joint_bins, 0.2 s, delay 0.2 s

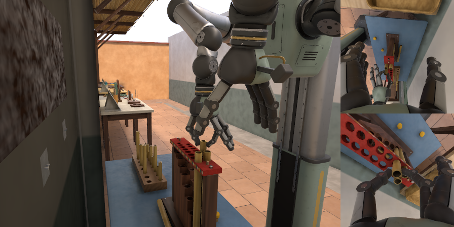R joints 103 -10 -118 94 -58 11 59, 417 111 340, 0 2 -100, -71 70 1, 17, tips 0 -19 145, 23 83 143, 0 16 146, -23 90 139. L joints 126 64 -129 110 -73 20 -47, 476 356 461, -1 -17 -99, 100 -1 -1, 126, tips 0 76 145, 23 -74 147, 0 -74 147, -23 -74 147. Torso joints 930. Base. Camera 728 721 567, -30 -93 -20, -95 31 0

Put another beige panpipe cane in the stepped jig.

129 127 125 128 131 129 129 5 128 128 128 128 128 128 128 128 128 128 128 128 128 128 128 128 128 128 128 255 128 128 128 128 128 128 128 128 128 128 128 128 128 128 128 128
